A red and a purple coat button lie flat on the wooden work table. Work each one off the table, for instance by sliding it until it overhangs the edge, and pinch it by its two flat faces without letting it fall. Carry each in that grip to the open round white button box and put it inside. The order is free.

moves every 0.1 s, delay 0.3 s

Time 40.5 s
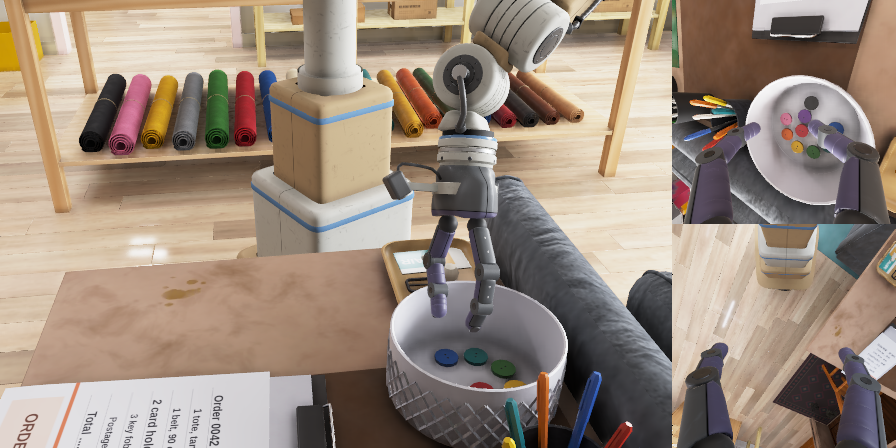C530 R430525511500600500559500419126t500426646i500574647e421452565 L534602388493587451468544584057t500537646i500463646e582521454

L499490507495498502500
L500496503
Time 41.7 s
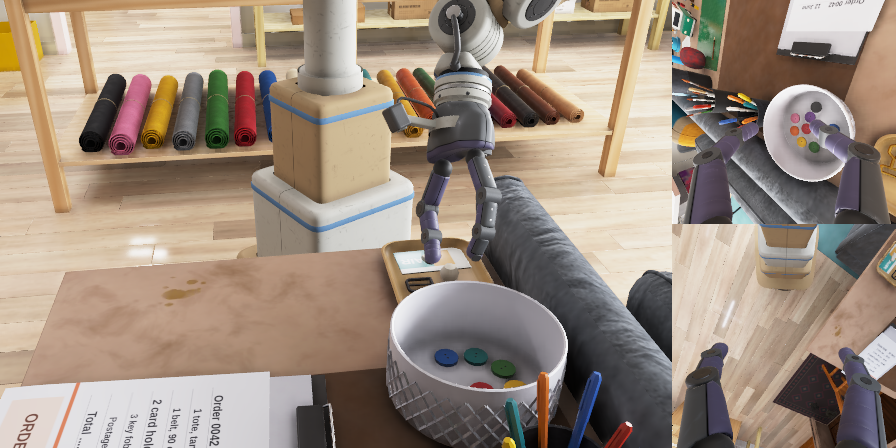C530 R430525511500600500559500419126t500426646i500574647e421452565 L533590393491579439460553575060t500539646i500462646e590519461

hold
hold
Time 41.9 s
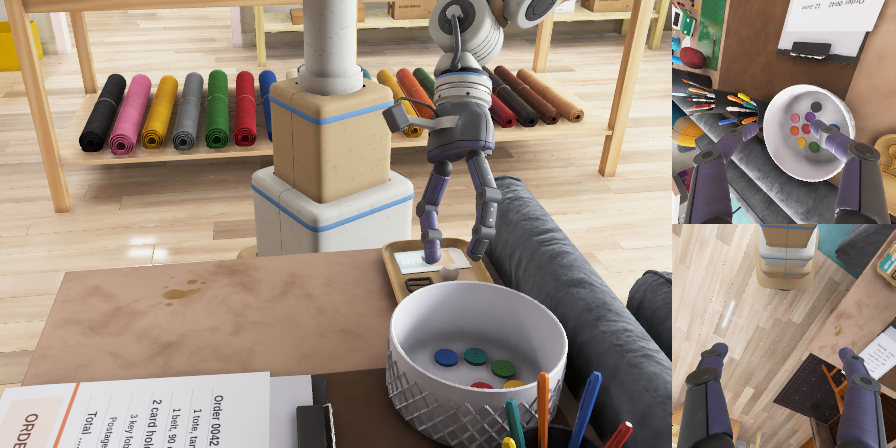C530 R430525511500600500559500419126t500426646i500574647e421452565 L533590393491579439460553575060t500539646i500462646e590519461

done
